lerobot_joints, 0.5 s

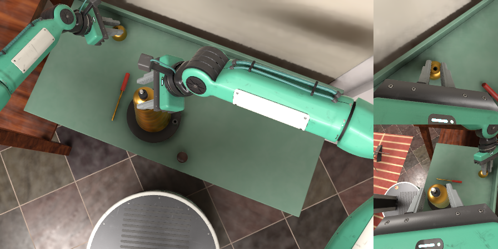R joints 96 33 -107 104 117 -41 -40, 543 12 307, -8 64 -77, 99 11 -1, 48. L joints 65 19 -92 37 125 -42 -71, 804 155 45, 29 -57 -77, -90 -44 0, 21. Torso joints 691. Base. Camera 368 -99 1081, 14 1 -99, 9 -100 1
{"right_j1.pos": 96.1, "right_j2.pos": 33.0, "right_j3.pos": -107.1, "right_j4.pos": 104.4, "right_j5.pos": 116.9, "right_j6.pos": -41.3, "right_j7.pos": -39.7, "right_grip.pos": 44, "left_j1.pos": 64.8, "left_j2.pos": 19.5, "left_j3.pos": -91.7, "left_j4.pos": 36.7, "left_j5.pos": 125.2, "left_j6.pos": -42.0, "left_j7.pos": -70.8, "left_grip.pos": 19, "t1.pos": 690.7, "forward.pos": 0.0, "left.pos": 0.0, "turn_left.pos": 0.0}

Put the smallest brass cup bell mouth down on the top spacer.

{"right_j1.pos": 95.8, "right_j2.pos": 38.2, "right_j3.pos": -106.7, "right_j4.pos": 106.4, "right_j5.pos": 117.2, "right_j6.pos": -44.3, "right_j7.pos": -43.3, "right_grip.pos": 44, "left_j1.pos": 70.1, "left_j2.pos": 25.4, "left_j3.pos": -96.8, "left_j4.pos": 50.0, "left_j5.pos": 122.9, "left_j6.pos": -39.1, "left_j7.pos": -60.9, "left_grip.pos": 0, "t1.pos": 692.5, "forward.pos": 0.0, "left.pos": 0.0, "turn_left.pos": 0.0}
